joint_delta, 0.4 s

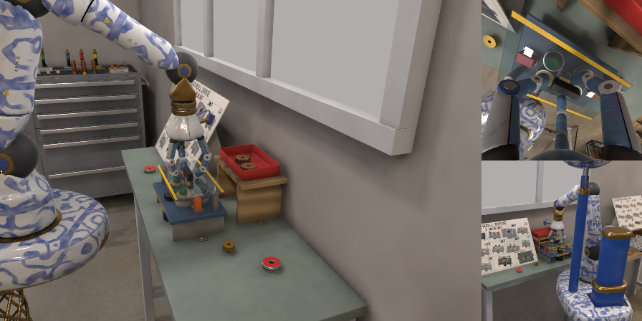R joints -14 9 4 115 -1 55 86, 424 119 127, 1 1 -100, 39 -92 0, 41, tips 0 -31 146, 24 14 146, -23 13 146. Torso joints 492. Base. Camera 567 -746 502, -1 93 -37, 100 2 2

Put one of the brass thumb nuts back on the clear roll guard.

R504486501481502533478496t500503500i499499500m501500500 B500500500
